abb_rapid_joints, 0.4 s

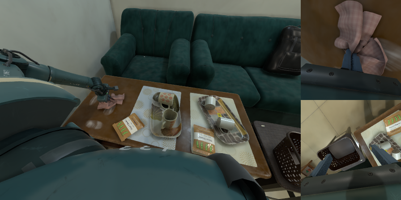R joints 111 73 -97 99 -82 102 -153, 424 -402 844, 0 0 -100, 0 100 0, 110. L joints 78 80 -123 88 -119 33 -30, 391 561 520, 30 21 -93, -82 -45 -36, 3. Torso joints 174. Base. Head 32 49. Camera 96 41 1099, 56 35 -75, 52 -85 0
T_ROB_R: MoveAbsJ [110.9,72.6,-96.6,99.5,-81.5,102.2,-152.6], vmax, fine, tool0;
T_ROB_R: g_MoveTo 110.0;
T_ROB_L: MoveAbsJ [78.3,80.3,-123.0,88.3,-119.0,32.9,-30.0], vmax, fine, tool0;
T_ROB_L: g_MoveTo 3.4;
Set_torso [173.6];
Set_base [0.0,0.0,0.0];
Set_head [31.5,48.6];

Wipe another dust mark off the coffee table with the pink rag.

T_ROB_R: MoveAbsJ [110.9,72.5,-96.6,99.5,-81.5,102.2,-152.5], vmax, fine, tool0;
T_ROB_L: MoveAbsJ [75.1,93.4,-122.9,98.0,-117.6,33.7,-37.2], vmax, fine, tool0;
T_ROB_L: g_MoveTo 0.0;
Set_base [0.0,-0.1,0.0];
